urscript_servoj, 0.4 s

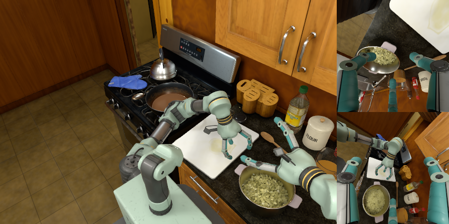R joints 91 49 -22 123 -91 88 -104, 347 -114 465, 30 91 -30, 95 -27 13, 142, tips 0 -82 147, 71 41 147, -71 41 147. L joints 85 30 -51 115 -137 135 103, 454 86 208, 17 -31 -94, 35 91 -24, 84, tips 0 50 147, 43 -25 147, -43 -25 147. Torso joints 365. Camera -143 -381 1061, 40 65 -65, 80 -59 -9
servoj([1.5861, 0.8501, -0.3819, 2.1483, -1.5893, 1.5274, -1.8178]) # right
rq_move(0) # right
set_thumb([0.000, -0.082, 0.147]) # right
set_index([0.071, 0.041, 0.147]) # right
set_middle([-0.071, 0.041, 0.147]) # right
servoj([1.4846, 0.5296, -0.8847, 1.9996, -2.3834, 2.3526, 1.8046]) # left
rq_move(105) # left
set_thumb([0.000, 0.050, 0.147]) # left
set_index([0.043, -0.025, 0.147]) # left
set_middle([-0.043, -0.025, 0.147]) # left
set_torso([0.365])

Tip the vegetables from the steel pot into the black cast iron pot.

servoj([1.5786, 0.8521, -0.3789, 2.1556, -1.5892, 1.5236, -1.8158]) # right
servoj([1.4591, 0.4119, -0.9984, 1.8896, -2.4147, 2.3556, 2.2891]) # left
rq_move(104) # left
set_thumb([0.000, 0.050, 0.146]) # left
set_torso([0.368])
